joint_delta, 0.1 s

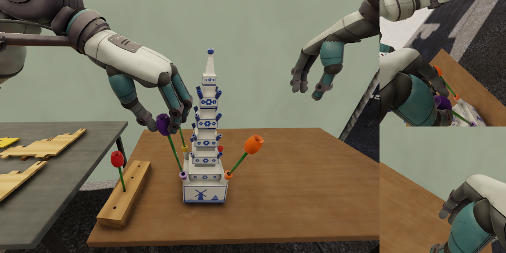R joints 144 57 -74 109 83 -88 43, 727 -233 1143, 1 0 -100, 98 17 1, 49, tips 21 23 153, 29 93 154, 6 93 154. L joints 138 65 -68 129 122 -64 -25, 521 115 1110, 22 -16 -96, 2 99 -16, 22, tips 22 -36 153, 30 -79 154, 6 -79 155. Torso joints 267. Head 10 28. Camera 271 16 1243, 87 15 -47, 17 -98 0

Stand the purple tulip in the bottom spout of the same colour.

R500500500500500500500501t500500500i500500500m500500500 L492500497502492506498485t501483495i500510497m500507498 E500500
